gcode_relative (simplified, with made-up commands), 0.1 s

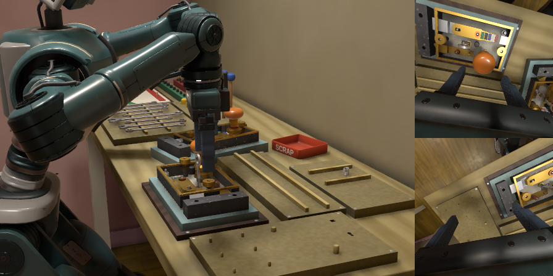R 311 -389 149, 0 1 -100, 1 100 1, 110. L 346 -140 135, 0 0 -100, -18 98 1, 72. Base. Camera 201 -1373 460, 11 96 -27, 99 -13 -3

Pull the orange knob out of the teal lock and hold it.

T1 G91 G1 X0.1 Y0.1 Z-0.5
T2 G91 G1 X0.1 Y-0.8 Z-0.8
